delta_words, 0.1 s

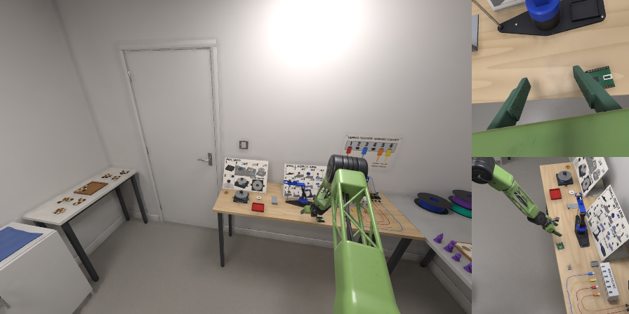R 542 918 982, 4 80 60, 100 0 -6, 81. Base. Camera 970, 0 42 91, 100 0 0

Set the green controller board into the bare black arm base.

R down 1 away 1 tipaway 0 B500455500
